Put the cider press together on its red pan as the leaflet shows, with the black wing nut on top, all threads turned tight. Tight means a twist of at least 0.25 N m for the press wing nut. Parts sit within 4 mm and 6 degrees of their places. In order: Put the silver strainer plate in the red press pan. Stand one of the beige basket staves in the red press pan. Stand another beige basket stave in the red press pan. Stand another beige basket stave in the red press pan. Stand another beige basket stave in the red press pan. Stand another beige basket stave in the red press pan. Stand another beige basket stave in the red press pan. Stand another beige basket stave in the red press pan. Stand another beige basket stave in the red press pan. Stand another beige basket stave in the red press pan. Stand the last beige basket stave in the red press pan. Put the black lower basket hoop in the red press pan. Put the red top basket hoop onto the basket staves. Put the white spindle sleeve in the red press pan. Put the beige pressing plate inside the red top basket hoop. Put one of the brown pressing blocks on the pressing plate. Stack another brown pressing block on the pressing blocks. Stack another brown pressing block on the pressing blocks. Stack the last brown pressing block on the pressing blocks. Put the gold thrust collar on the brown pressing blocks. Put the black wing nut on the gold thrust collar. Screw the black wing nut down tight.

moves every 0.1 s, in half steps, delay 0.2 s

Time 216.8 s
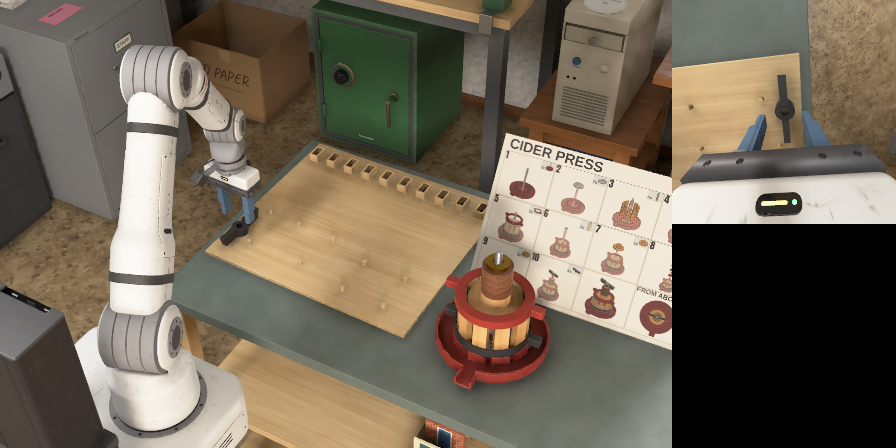C541 R428817621500600499417500556051e416692558

hold
hold
R500510500
R500522500
R500536500
R500538500
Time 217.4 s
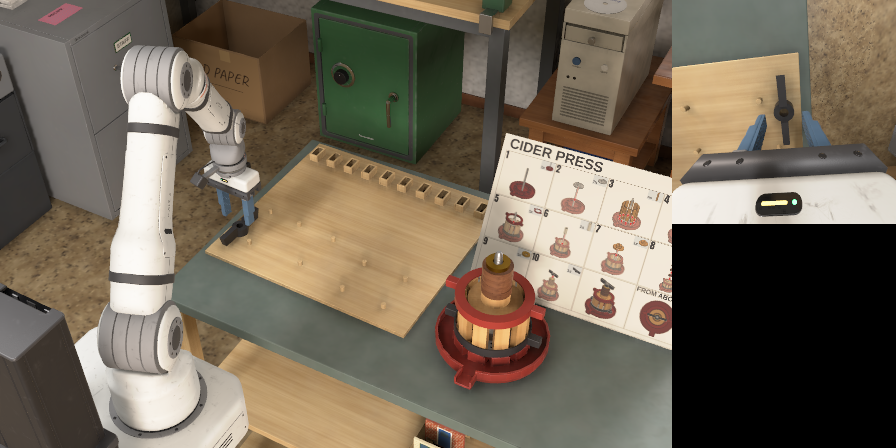C541 R428819621500600500417500556051e416693559

R500532500
R500520500
hold
R500502500
hold
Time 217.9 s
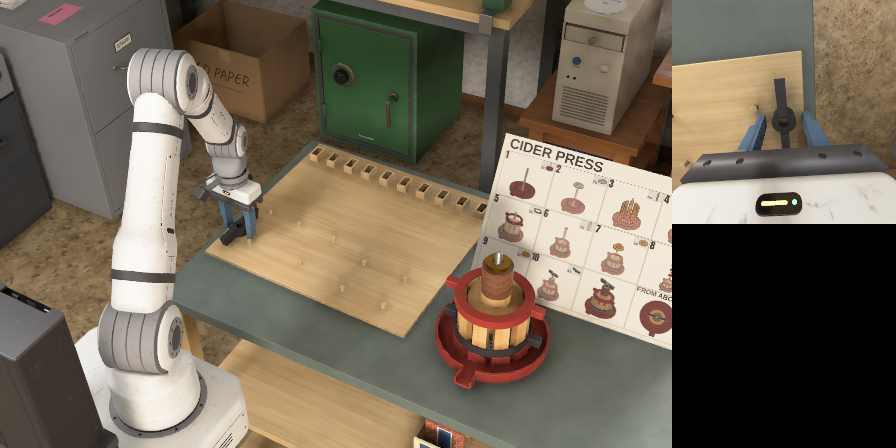C541 R428826621500600500417500556051e417696563

hold
R500500500500500500460
R501500498500500500460
R500500500500500500460
R500498500500500500460
R500498500500500500464
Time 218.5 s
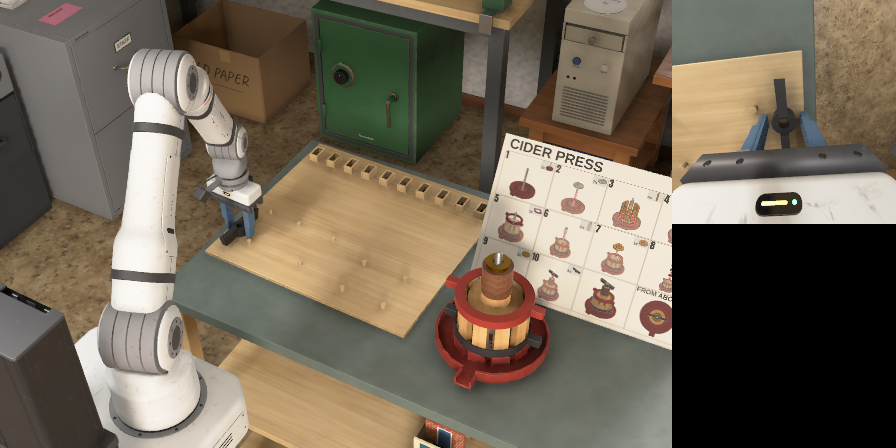C541 R428826621500600500417500556034e417696563

hold
R500490500
R500476500
R510458493500504500500
R526446481500508500500
R550440465500514500500
